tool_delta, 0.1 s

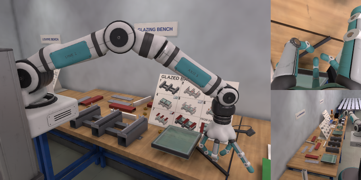R 305 469 625, 0 100 -1, -94 -1 -33, 26, tips 0 -21 132, 113 -37 129, 13 17 133, -12 17 133, -113 -37 129. Base. Camera 512, -1 30 96, 100 2 0

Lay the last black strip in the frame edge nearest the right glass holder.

R499499504500500500501t500500500i499500500m500500500r500500500l500500500 B500500500
